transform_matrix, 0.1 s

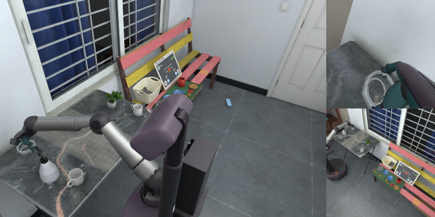R 804 112 806, 0 -1 -100, 100 9 0, 82, tips 15 -1 125, 24 96 126, 6 97 125, -10 43 56, -22 42 51. Base. Camera -186 523 1771, 33 -71 -62, -88 -47 7
matrix: -0.093 0.996 -0.001 0.804 0.996 0.093 -0.008 0.112 -0.008 -0.002 -1.000 0.806; gripper: 0.082; thumb: 0.015 -0.001 0.125; index: 0.024 0.096 0.126; middle: 0.006 0.097 0.125; ring: -0.010 0.043 0.056; little: -0.022 0.042 0.051
base: 0.000 0.000 0.000

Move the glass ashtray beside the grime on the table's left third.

matrix: -0.093 0.996 0.002 0.803 0.996 0.093 -0.006 0.112 -0.006 0.001 -1.000 0.802; gripper: 0.068; thumb: 0.015 0.019 0.126; index: 0.024 0.087 0.127; middle: 0.006 0.084 0.125; ring: -0.011 0.043 0.056; little: -0.021 0.041 0.052
